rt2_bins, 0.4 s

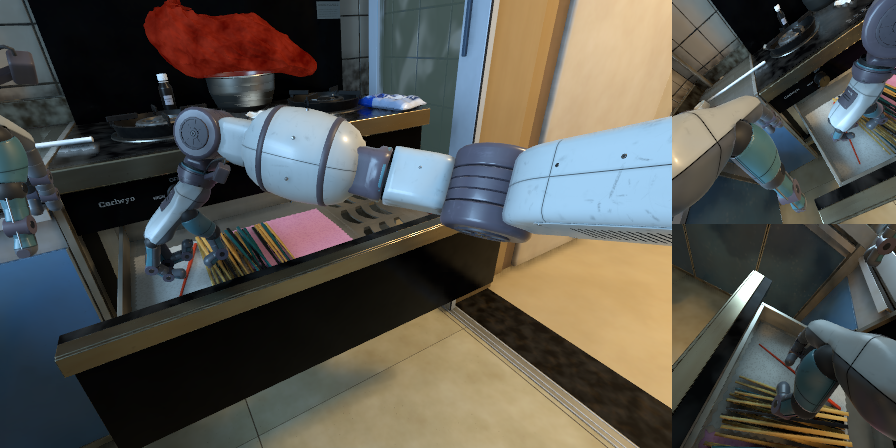R 864 79 35, -3 -18 -98, 14 97 -19, 18, tips 24 31 133, 26 84 135, 9 54 93. L 825 252 209, 0 0 -100, -100 0 0, 119, tips 21 13 152, 30 -130 154, 6 -130 154. Camera 268 90 403, 79 -40 -47, -48 -88 -5

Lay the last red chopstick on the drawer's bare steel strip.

0 146 134 124 134 127 102 243 128 134 128 129 125 128 128 128 128 128 128 128 128 128 128 0 128 128 128 128 128 128 128 128 128
